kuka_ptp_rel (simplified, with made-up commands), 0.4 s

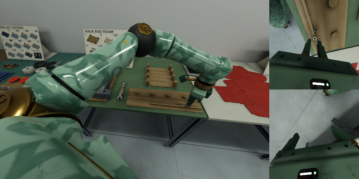R joints 41 122 -22 122 148 -99 47, 342 -457 207, 0 -1 -100, 0 100 -1, 110. L joints 118 5 -119 70 137 -83 -4, 588 30 56, 1 0 -100, 99 10 1, 22. Torso joints 217. Base. Head 42 46. Camera 180 54 446, 51 47 -72, 67 -74 0

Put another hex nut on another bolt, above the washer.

R: PTP_REL {A1 0.06, A2 0.02, A3 -0.04, A4 0.02, A5 0.01, A6 0.00, A7 -0.01}
L: PTP_REL {A1 -2.83, A2 -0.37, A3 -0.34, A4 -1.27, A5 -2.54, A6 1.81, A7 -0.81}
